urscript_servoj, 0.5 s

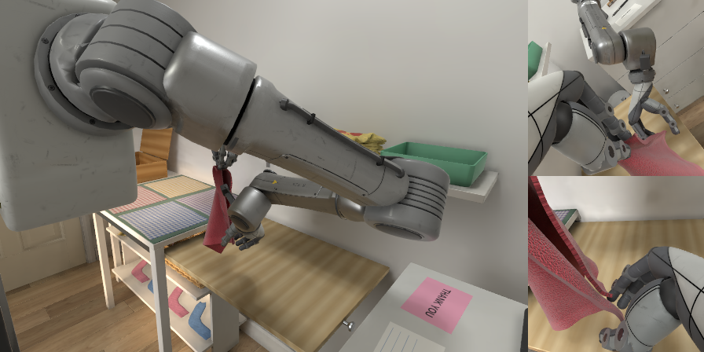R joints 52 42 -82 118 -160 49 -58, 438 35 870, -16 66 -74, 98 0 -21, 34, tips 14 25 134, 25 76 135, 6 76 135, -11 76 131. L joints 52 61 -50 140 81 -63 -4, 458 97 1080, 6 0 -100, -3 100 0, 0, tips 16 -35 134, 25 -51 135, 9 -53 136, -12 -52 132. Torso joints 817. Base. Camera -69 -563 1299, 70 66 -29, 69 -72 2
servoj([0.9035, 0.7359, -1.4245, 2.0532, -2.7895, 0.8537, -1.0156]) # right
rq_move(171) # right
set_thumb([0.014, 0.025, 0.134]) # right
set_index([0.025, 0.076, 0.135]) # right
set_middle([0.006, 0.076, 0.135]) # right
set_ring([-0.011, 0.076, 0.131]) # right
servoj([0.9082, 1.0592, -0.8641, 2.4493, 1.4159, -1.1078, -0.0643]) # left
rq_move(254) # left
set_thumb([0.016, -0.035, 0.134]) # left
set_index([0.025, -0.051, 0.135]) # left
set_middle([0.009, -0.053, 0.136]) # left
set_ring([-0.012, -0.052, 0.132]) # left
set_torso([0.817])
set_base([0.000, 0.000, 0.0000])

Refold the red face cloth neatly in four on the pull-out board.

servoj([0.9036, 0.7134, -1.4228, 2.0441, -2.7928, 0.8677, -1.0127]) # right
servoj([0.9085, 1.0598, -0.8636, 2.4498, 1.4160, -1.1080, -0.0632]) # left
rq_move(255) # left
set_thumb([0.021, -0.076, 0.114]) # left
set_index([0.018, -0.030, 0.124]) # left
set_middle([0.005, -0.039, 0.128]) # left
set_ring([-0.012, -0.052, 0.131]) # left
set_base([0.000, 0.000, 0.0002])
